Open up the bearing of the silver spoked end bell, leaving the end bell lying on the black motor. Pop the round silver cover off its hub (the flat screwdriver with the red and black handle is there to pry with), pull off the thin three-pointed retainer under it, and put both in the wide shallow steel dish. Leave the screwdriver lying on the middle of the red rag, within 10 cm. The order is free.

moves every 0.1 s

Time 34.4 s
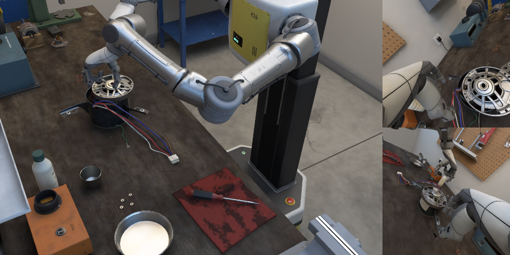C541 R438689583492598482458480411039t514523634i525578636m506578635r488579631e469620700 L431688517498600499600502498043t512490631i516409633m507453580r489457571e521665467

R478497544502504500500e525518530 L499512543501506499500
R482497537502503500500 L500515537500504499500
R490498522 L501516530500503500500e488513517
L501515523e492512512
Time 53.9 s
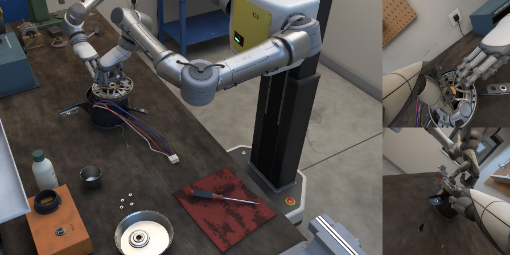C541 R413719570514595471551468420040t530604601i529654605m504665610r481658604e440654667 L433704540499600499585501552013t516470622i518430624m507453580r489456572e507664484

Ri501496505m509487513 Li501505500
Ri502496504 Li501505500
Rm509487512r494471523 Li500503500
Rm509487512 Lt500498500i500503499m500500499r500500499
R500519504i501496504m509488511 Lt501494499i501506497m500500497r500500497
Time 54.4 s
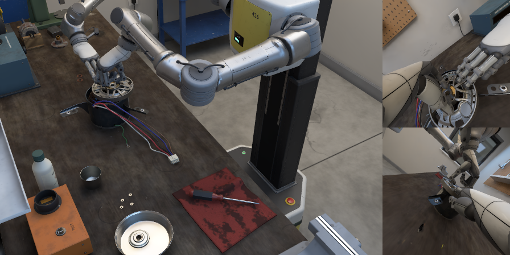C541 R413720570514595471551468420040t530604601i529654605m504666610r481658604e440654667 L433704540499600499585501552011t516470622i518433624m507453580r489456571e507664484

Rm509487512 Lt501491498i502508496m500500496
L499503500t500492499r500500497
Lt500492499m500500497r500500497
Rm510487512r493471523 L499504500t500493499m500500497r500500497
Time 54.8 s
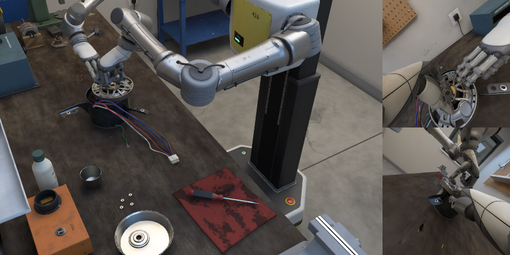C541 R413720570514595471551468420040t530604601i529654605m504666610r481658604e440654668 L433704540499600499585501552010t516469621i519434624m507453576r489456568e507664484

Lt500493499m500500497r500500497
Ri501497503 Lt500494499m500500497r500499497
Lt500494499m500500497r500499497
L499503501t500494499m500500497r500499497
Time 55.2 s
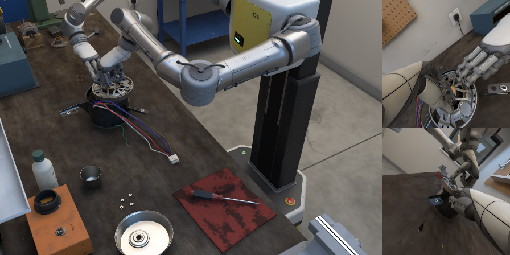C541 R413720570514595471551468420040t530604601i529654605m504666610r481658604e440654668 L433704540499600499585501552008t517468621i519434623m507453572r489456564e507664484

Ri501497504r493470523 Lt500494499m500500497r500499497
hold
Rm511487512 Lt500494499m500499498r500499498
Ri501497503 L499501500
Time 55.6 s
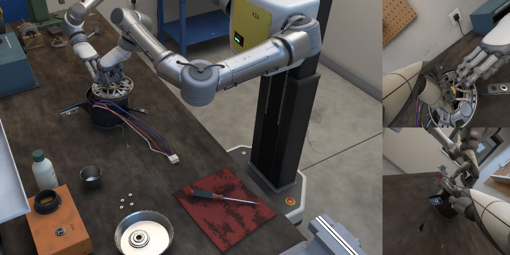C541 R413720570514595471551468420040t530604601i529655605m504666610r481658604e440654668 L433704540499600499585501552008t517468621i519434624m507452568r489454560e507664484

L499500500
hold
L499499501
L500498501
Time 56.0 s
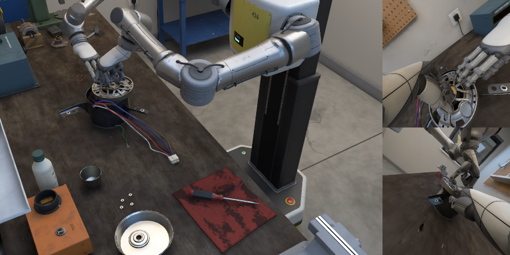C541 R413720570514595471551468420040t530604601i529654605m504666610r481658604e440654668 L433703540499600499585501552009t517468622i519434623m507452568r489454560e507664484

L500496501t501493498m500499499r500499500
Ri501498503m511487512r492470523 L499495501
L499494500
L500494499
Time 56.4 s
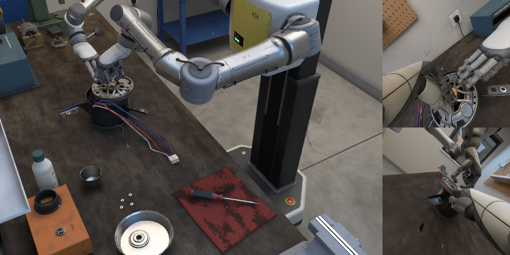C541 R413720570514595471551468420041t530604601i529656604m504666610r481658603e440654668 L433701540499600499585501552009t517468622i519434623m507451567r489453560e507662484

Ri501498503 L500493499
Ri501498502m512487512 L500492500
L499494500
hold
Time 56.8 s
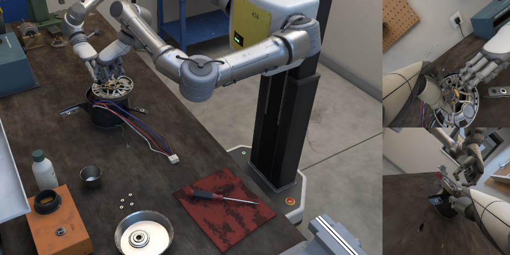C541 R413720570514595471551468420041t530604601i529656604m504666610r481658603e440654668 L433698540499600499585501552009t517468622i519434623m507451567r489453560e507660484

Ri501497504
Ri500496504
R500517504i500497504 L500500499
R500509504i500495504 L501496496
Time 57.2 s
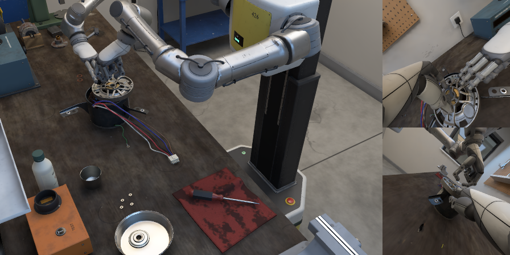C541 R413719570514595471551468420040t530604601i529656604m504666610r481658604e440654668 L433698540499600499585501552009t517468622i519434623m507451567r489453560e507660484

R500498504i501497503 L502490491
R500489504 L506488480
R500482504i500501499 L510490469e517499475
R499472504i499502498m511491507r493476517 L514493458500499500500e523503469
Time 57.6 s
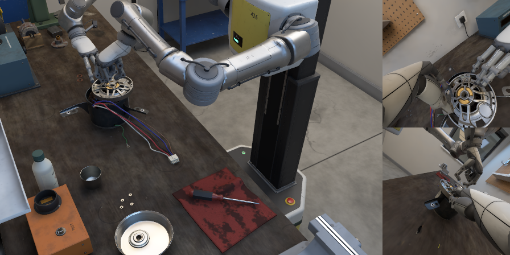C541 R412713571513597478551474418033t530604601i530653607m515654621r473633624e440649668 L435694530499600499585501552009t517468622i519434623m507451567r489453560e511658478

R501463502m500502499r502491506e502477497 L517495452500498500500e528503468
R501459510503502501500i500502498m493509493r504517489e505475506 L519498447500496500500e529503466
R500463522502505501500i500501499m491510492r505522485 L520501446499495501500e532503468
R498472532501509500500m492506494r506518486 L519505448499494501500e533505470
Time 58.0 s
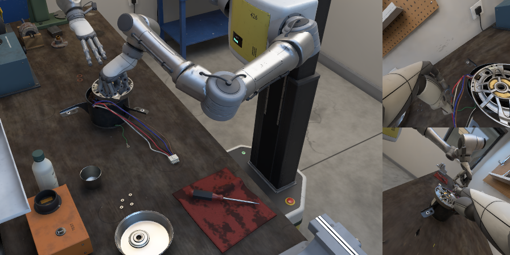C541 R412699576511597480549478416038t530604601i529655605m509661616r477644617e443640673 L441694510498600499583502556009t517468622i519434623m507451567r489453560e524659464

R497478535500511499500t500501500m495504495r504510491 L517504449499494500500e531504475
R497483533500511499500m498503496r502507493 L516504448499494500500e533503475
R499487529500509500500 L517506447499495500500e533505478
R500492517500506500500 L518505446499494500500
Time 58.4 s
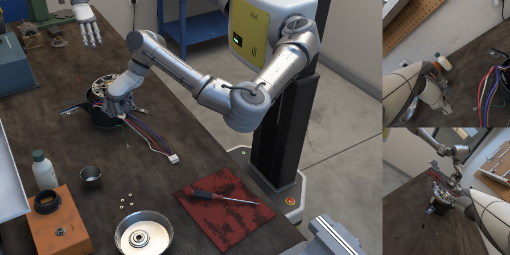C541 R410691591507597478534477409039t530605601i529655605m505665611r481656606e451635686 L449696486498600497577504564009t517468622i519434623m507451567r489453560e538661453

R501496506r500501499 L518504446499494501500
L517505446499494501500
L517505447499494501500
L518505448499494501500
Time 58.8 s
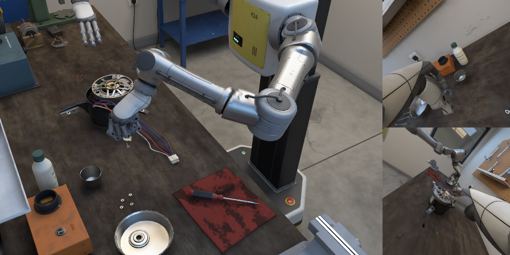C541 R410691591508597478533477408039t530605601i529655605m505665611r481657605e452634687 L456698463497600496571505570009t517468622i519434623m507451567r489453560e553660446

L518504448499495501500
L518504447499495501500e528504491
L518504447499494501500
L517505448499494500500
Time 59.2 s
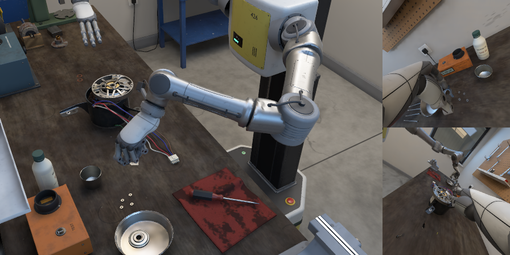C541 R410691591508597478533477408039t530605601i529655605m505665611r481657605e452634687 L463700441496600495565506576009t517468622i519434623m507451567r489453560e565661442

L517504448499494501500t501492498i500507498
L517506448499494501500
L518509448499495501500
L516516451499495501500
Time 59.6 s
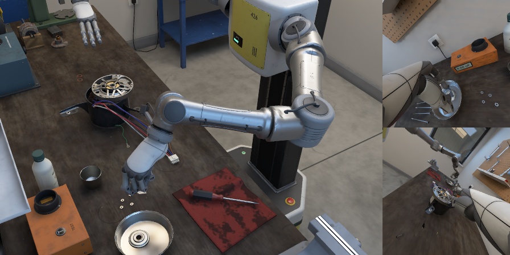C541 R410691591508597478533477408039t530605601i529655605m505665611r481657605e452634687 L469703421496600494560507580009t517468622i518434624m507451567r489453560e574661440

L515523455499495501500
L514529460499495501500
L512530465499496501500
L510527472499497501500
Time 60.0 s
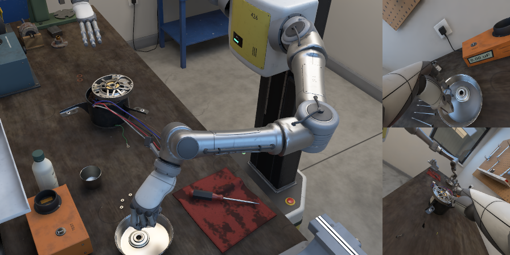C541 R410691591508597478533477408039t530605601i529655605m505665611r481657605e452634687 L475716402496600493554508584009t517467622i518434624m507451567r489453560e578665439

L508523478499498501500
L505514487499498501500
hold
hold
